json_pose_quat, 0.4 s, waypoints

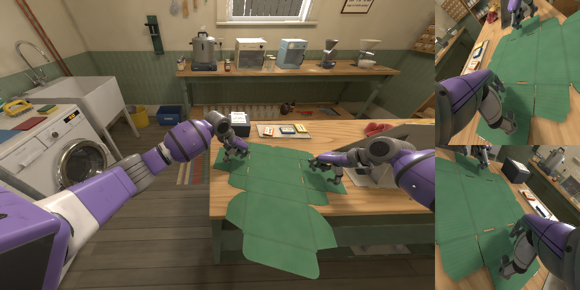R 596 -233 904, -8 -9 -99, 69 71 -12, 29, tips 16 16 107, 16 78 108, 6 44 74, -10 40 66. L 560 104 905, -9 9 -99, -71 70 12, 30, tips 16 -16 107, 16 -78 107, 6 -44 74, -10 -40 66. Base. Head 20 42. Camera 138 29 1379, 69 26 -67, 35 -94 0
{"right": {"position": [0.596, -0.233, 0.904], "rotation": [0.022, -0.375, -0.925, 0.055], "gripper": 0.029, "thumb": [0.016, 0.016, 0.107], "index": [0.016, 0.078, 0.108], "middle": [0.006, 0.044, 0.074], "ring": [-0.010, 0.040, 0.066]}, "left": {"position": [0.560, 0.104, 0.905], "rotation": [0.023, 0.386, -0.920, -0.058], "gripper": 0.030, "thumb": [0.016, -0.016, 0.107], "index": [0.016, -0.078, 0.107], "middle": [0.006, -0.044, 0.074], "ring": [-0.010, -0.040, 0.066]}, "base": [0.000, 0.000, 0.000], "head": [0.355, 0.738]}

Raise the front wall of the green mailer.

{"right": {"position": [0.596, -0.234, 0.900], "rotation": [0.022, -0.376, -0.925, 0.056], "ring": [-0.010, 0.040, 0.067]}, "left": {"position": [0.560, 0.105, 0.901], "rotation": [0.023, 0.388, -0.920, -0.056], "gripper": 0.029, "thumb": [0.016, -0.016, 0.106], "middle": [0.006, -0.044, 0.075], "ring": [-0.010, -0.040, 0.067]}, "head": [0.357, 0.737]}
